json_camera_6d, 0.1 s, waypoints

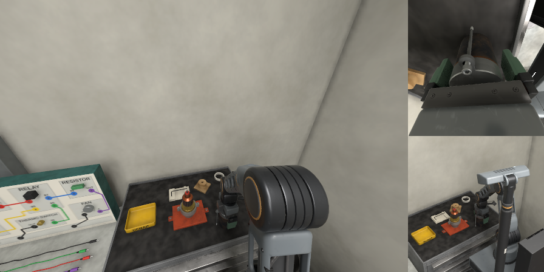R 106 366 635, 0 89 45, 25 44 -86, 94. Base. Camera 673, 0 -89 -46
{"arm": {"position": [0.106, 0.366, 0.635], "rotation": [0.969, -0.111, 0.223, 0.249, 0.440, -0.863], "gripper": 0.094}, "base": [0.000, 0.000, 0.000]}

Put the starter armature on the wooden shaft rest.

{"arm": {"position": [0.106, 0.342, 0.623], "rotation": [0.968, -0.114, 0.224, 0.251, 0.437, -0.864], "gripper": 0.094}, "base": [0.001, 0.000, 0.000]}
